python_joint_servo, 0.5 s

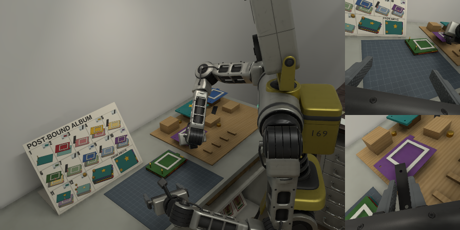R joints 80 25 -122 106 52 -109 -18, 397 -250 75, 27 -75 -60, -94 -34 0, 23. L joints -4 9 11 114 -110 76 -61, 425 147 126, 50 -78 -37, -84 -54 0, 110. Torso joints 465. Base. Camera 134 1005 973, 22 -83 -51, -97 -21 -8
right.servo_j([1.397, 0.443, -2.134, 1.850, 0.899, -1.903, -0.320])
right.gripper.move(0.023)
left.servo_j([-0.078, 0.151, 0.199, 1.983, -1.924, 1.327, -1.059])
left.gripper.move(0.110)
torso.move(0.465)
base.move(0.000, 0.000, 0.000)

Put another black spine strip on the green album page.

right.servo_j([1.450, 0.250, -2.168, 1.746, 0.780, -1.761, -0.547])
right.gripper.move(0.010)
left.servo_j([-0.079, 0.150, 0.199, 1.982, -1.923, 1.327, -1.061])
